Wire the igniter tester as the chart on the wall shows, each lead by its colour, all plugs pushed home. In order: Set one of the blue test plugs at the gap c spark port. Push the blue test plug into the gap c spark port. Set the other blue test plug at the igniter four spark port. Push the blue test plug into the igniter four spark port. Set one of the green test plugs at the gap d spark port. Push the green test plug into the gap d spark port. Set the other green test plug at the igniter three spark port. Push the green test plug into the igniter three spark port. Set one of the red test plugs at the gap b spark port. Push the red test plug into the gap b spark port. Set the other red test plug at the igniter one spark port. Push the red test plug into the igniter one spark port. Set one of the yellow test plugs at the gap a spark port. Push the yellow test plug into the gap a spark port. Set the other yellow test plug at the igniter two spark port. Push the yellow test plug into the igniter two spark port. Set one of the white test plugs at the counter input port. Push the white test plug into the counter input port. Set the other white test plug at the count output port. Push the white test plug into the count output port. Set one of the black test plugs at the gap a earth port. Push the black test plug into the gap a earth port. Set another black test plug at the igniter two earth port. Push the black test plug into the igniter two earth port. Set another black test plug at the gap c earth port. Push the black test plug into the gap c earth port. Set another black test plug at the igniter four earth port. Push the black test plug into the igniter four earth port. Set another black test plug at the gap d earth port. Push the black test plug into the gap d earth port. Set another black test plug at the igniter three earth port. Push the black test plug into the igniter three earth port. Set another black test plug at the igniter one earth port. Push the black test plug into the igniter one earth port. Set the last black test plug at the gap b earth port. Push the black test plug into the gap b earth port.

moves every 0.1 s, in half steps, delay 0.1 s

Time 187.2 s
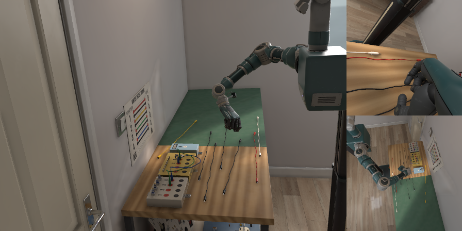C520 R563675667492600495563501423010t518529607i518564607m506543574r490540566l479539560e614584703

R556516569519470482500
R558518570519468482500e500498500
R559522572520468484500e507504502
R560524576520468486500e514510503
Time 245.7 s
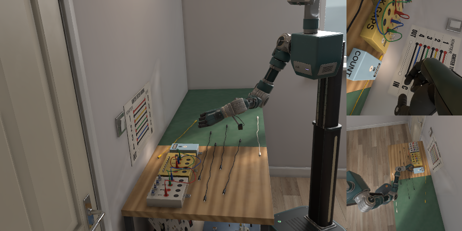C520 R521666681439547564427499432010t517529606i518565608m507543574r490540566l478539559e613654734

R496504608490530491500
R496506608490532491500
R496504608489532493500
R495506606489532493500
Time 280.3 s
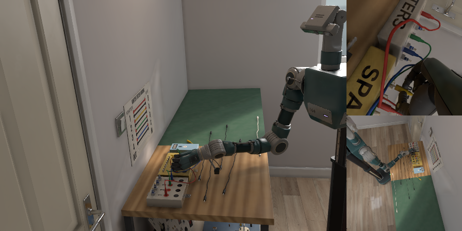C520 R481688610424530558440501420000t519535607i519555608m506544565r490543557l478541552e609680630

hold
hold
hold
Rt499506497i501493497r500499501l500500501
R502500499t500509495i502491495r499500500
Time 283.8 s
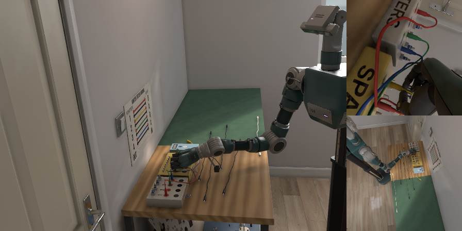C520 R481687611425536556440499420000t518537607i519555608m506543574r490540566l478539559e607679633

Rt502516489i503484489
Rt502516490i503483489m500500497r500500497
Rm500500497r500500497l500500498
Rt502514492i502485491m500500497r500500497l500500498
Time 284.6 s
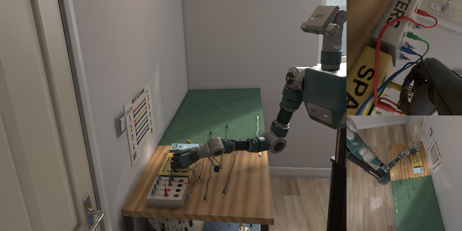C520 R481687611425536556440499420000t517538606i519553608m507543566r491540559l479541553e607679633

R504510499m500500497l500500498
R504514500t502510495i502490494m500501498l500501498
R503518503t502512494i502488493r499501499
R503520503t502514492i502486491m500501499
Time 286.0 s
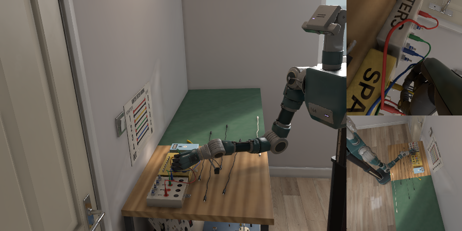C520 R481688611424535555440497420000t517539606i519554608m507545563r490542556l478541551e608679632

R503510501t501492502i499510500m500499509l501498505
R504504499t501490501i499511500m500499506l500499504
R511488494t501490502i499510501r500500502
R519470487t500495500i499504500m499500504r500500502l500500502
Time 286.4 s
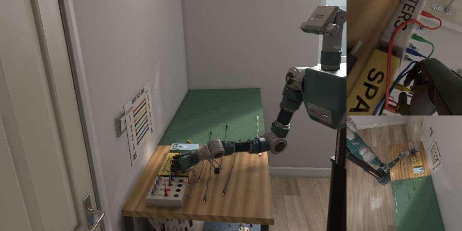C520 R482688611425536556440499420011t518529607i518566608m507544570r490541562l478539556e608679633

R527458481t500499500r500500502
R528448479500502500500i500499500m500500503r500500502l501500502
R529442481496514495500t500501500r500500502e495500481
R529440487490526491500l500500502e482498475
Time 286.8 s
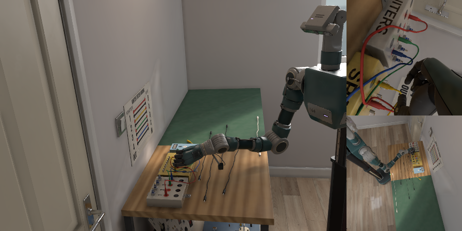C520 R487680607428538558437499422011t518529607i518565608m506543574r490541565l479539558e609680631

R527446503488532490500i500499500r500500501l500500501e471494485
R525458521488536490500e471492490
R520470537488536490500e470490499
R518478542487536488500e470490494
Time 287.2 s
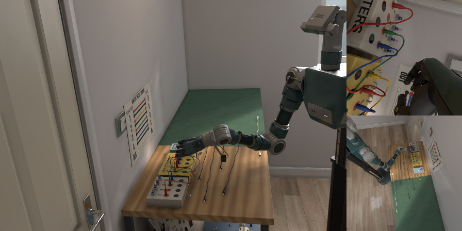C520 R493671611446549569420497440010t518529607i518565608m506543574r490541565l478539559e604678629

R515484546487536488500e469490492
R512488543488536490500e467486497
R511492541486536492500e471488496
R509494541485538493500e475490486
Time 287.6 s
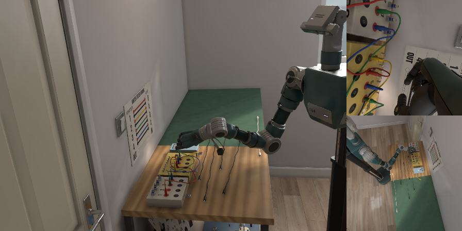C520 R496669622472560575406499466010t518529607i518565608m506543574r490541565l478539559e598676628

R509496541483538496500e477492485
R508494540484536497500e476490494
R509496541484536497500e475488503
R508494540482536498500e475488496
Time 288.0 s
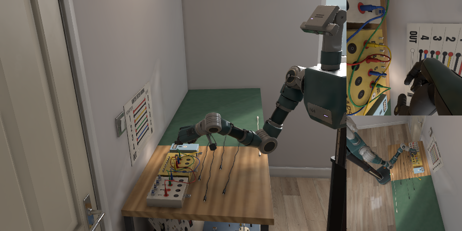C520 R498669629490569572401498488010t518529607i518565608m506543574r490541565l478539559e593674626

R508496538482536498500
R509498535484536497500
R510498537485536499500
R510498537484536504500
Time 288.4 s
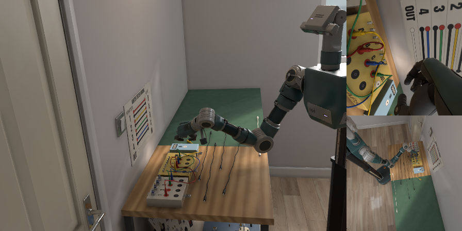C520 R500669638511578561402499518010t518529607i518565608m506543574r490541565l478539559e588672623

R508498538483536506500
R507500536484536508500
R509500535486536507500
R509500535486534507500
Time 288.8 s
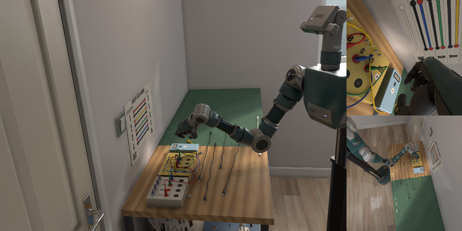C520 R502669645519585549408498540010t518529607i518565608m506543574r490541565l478539559e585670621

R509500535485534506500
R507502536484536508500
R507502536486536509500
R509502535487536511500
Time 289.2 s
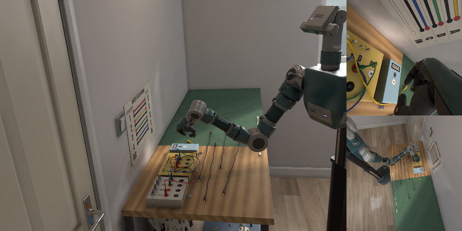C520 R503670652525591532424499564010t518529607i518565608m506543574r490541565l478539559e582668620

R509502535490536512500
R509502535490536514500
R509504535490536514500
R509504535490536514500
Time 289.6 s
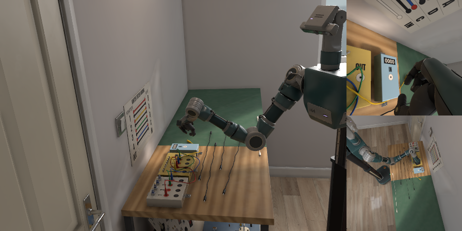C520 R505672660522596518443498582010t518529607i518565608m506543574r490541565l478539559e580667619

R508504533490534514500
R508504533490534514500
R509506535492536514500
R507506536493536515500
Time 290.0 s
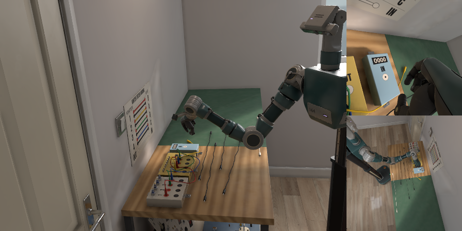C520 R505673666517598507463499593010t518529607i518565608m506543574r490541565l478539559e578665619

R507506536496536517500
R509508535498536518500
R509510535500536517500
R509510535500536517500
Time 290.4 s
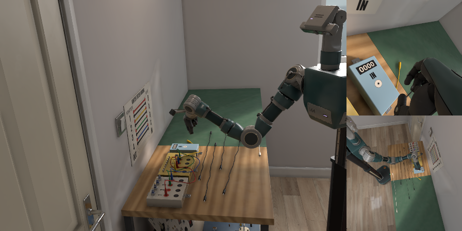C520 R506675673506600502489499599010t518529607i518565608m506543574r490541565l478539559e577664619

R507510536500536517500
R508510538500534517500
R508512538501534519500
R508514538503536518500
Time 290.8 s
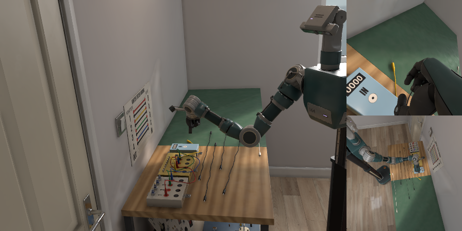C520 R507678682492600502517499598010t518529607i518565608m506543574r490541565l478539559e576663620

R510516537504536518500
R508516540506536517500
R509520541508536516500
R507520542508536516500
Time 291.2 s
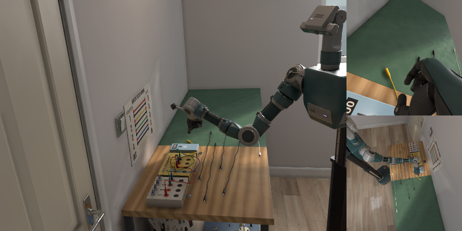C520 R508682690482598509540499592010t518529607i518565608m506543574r490541565l478539559e576663622

R508524544508536516500
R509526546507534514500
R510528543507532514500
R508526538507528512500
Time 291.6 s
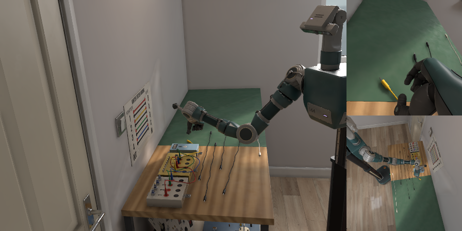C520 R509688701475595521563500578010t518529607i518565608m506543574r490541565l478539559e574661625

R506516521505518507500
hold
R504498499501500502500
hold
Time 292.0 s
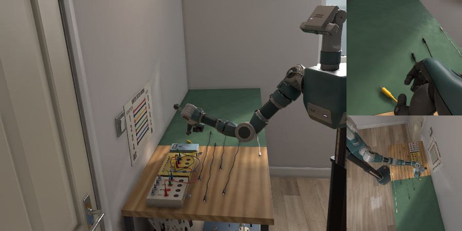C520 R509690703474594523567500574010t518529607i518565608m506543574r490541565l478539559e574661626

R502498499
R500500500
R496514508500502500500
R490530514500504500500
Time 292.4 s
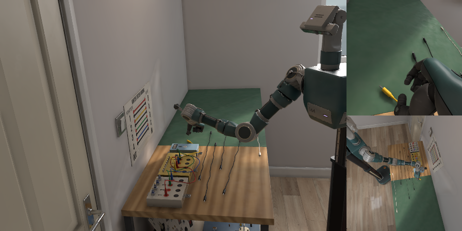C520 R508692704474594523568500574010t518529607i518565608m506543574r490541565l478539559e574661627

R488542519500506500500
R488544519500508500500
R493542515
R495536510500504500500
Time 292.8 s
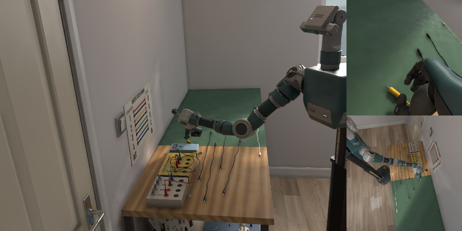C520 R505700708476594524571500571010t518529607i518565608m506543574r490541565l478539559e571657632

R498532505
R499526503
R501520502
R501512502
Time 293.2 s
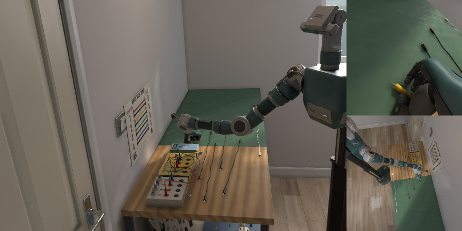C520 R505706709476594525571500570010t518529607i518565608m506543574r490541565l478539559e570656635

R502506499
hold
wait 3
R505500496
Rt499500500
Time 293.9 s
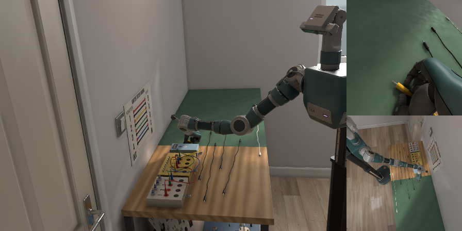C520 R504707709476594525571500570010t518529606i518565608m506543574r490541565l478539559e570656635

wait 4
Rt499502500i500497500
Rt499504500i500495500
hold
Rt500503500i501495500
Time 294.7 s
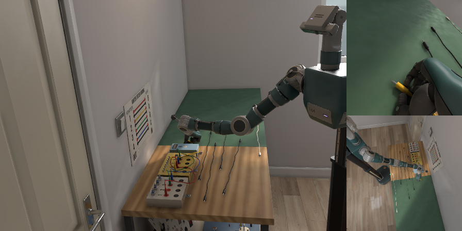C520 R505707709476594525571500570005t518532606i518562608m506543574r490541565l478539559e570656635

Ri501495500
Rt500502500i501495500
Rt500499500i500499500
Rt500501499i500499499m500500499
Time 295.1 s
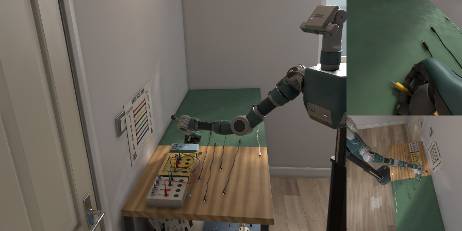C520 R505707709476594525571500570002t518534606i519557608m506544574r490541565l478539559e570656635

R502500499t500503498i500497498m500500497r500500497l501500497
Rt501505498i501496497
Rm500500497r500500497
Rt500505498i501494498m500500497r500500497l501500498
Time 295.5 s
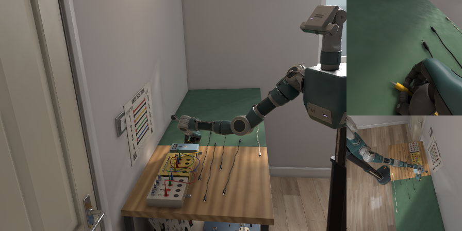C520 R505708709476594525571500570000t518535605i519556607m507544571r490541563l479539557e570656635

Rt500503499i500496499m500500497l501501498
Rt500501500i500498500m500500497r500500497l500500498
Rm500500497r500501498l500501498
R504498499
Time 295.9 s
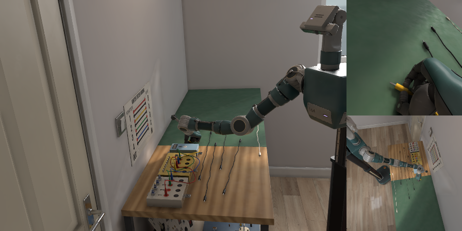C520 R505707709476594525571500570000t518535605i519556607m507544568r490541560l479540555e570656635

R504490499t500503499i500497499m500501498r500501499l500501499
R503480497t500502499r500501499
R502466495t501503499i501496498
R502458493499498498500t501503499
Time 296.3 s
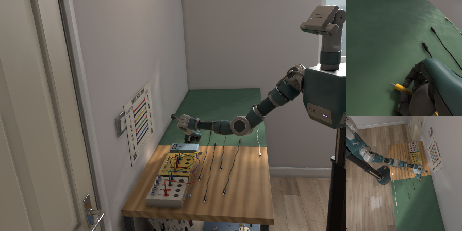C520 R505705709476594524571500570001t517535606i519556608m507545565r490542559l479541553e570656634

R500448487496490495500
R497440480495482491500
R494434468491476488500
R491432459491472486500
